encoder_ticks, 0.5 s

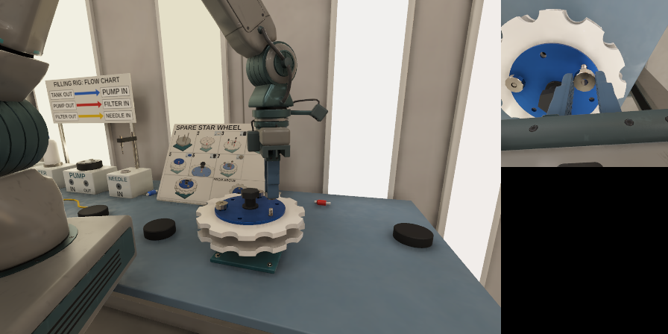R joints 88 21 18 122 -10 39 -154, 185 -392 1021, 0 0 -100, -100 -1 0, 26. Torso joints 600. Base. Camera -269 -328 1172, 97 -5 -23, -6 -100 -2
3049,2283,2253,3434,1938,2490,293,26,600,0,0,2048

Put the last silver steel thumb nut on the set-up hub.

3046,2288,2251,3435,1936,2484,297,0,600,0,0,2048
